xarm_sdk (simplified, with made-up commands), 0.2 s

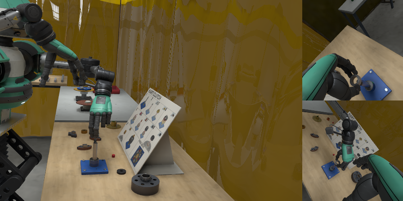R 319 -267 1194, 0 1 -100, 77 63 1, 96, tips 15 -12 123, 21 106 124, 4 106 125, -13 107 122, -28 104 102. L 417 -157 1001, 0 0 -100, -1 100 0, 23, tips 15 -27 124, 24 -64 126, 6 -64 125, -10 -42 56, -22 -42 51. Base. Camera 532 -1151 1337, 8 98 -20, 99 -6 9
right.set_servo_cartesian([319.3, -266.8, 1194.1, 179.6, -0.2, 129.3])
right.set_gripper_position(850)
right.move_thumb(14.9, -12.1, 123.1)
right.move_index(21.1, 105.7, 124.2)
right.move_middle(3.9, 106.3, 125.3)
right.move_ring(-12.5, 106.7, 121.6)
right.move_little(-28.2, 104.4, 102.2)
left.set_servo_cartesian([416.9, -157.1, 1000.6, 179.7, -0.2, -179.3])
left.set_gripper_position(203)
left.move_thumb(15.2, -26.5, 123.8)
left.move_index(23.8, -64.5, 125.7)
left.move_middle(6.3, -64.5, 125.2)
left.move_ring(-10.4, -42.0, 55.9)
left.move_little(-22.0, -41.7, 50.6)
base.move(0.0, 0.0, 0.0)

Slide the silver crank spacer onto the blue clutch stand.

right.set_servo_cartesian([319.0, -265.9, 1194.3, 179.6, -0.2, 129.3])
right.move_thumb(14.9, -12.0, 123.1)
left.set_servo_cartesian([419.2, -158.9, 995.7, 180.0, 0.1, -179.2])
left.set_gripper_position(71)
left.move_thumb(16.4, -37.7, 120.9)
left.move_index(22.7, -58.6, 123.4)
left.move_middle(6.0, -57.6, 122.5)
left.move_ring(-10.2, -41.8, 56.0)
left.move_little(-21.3, -40.9, 50.9)
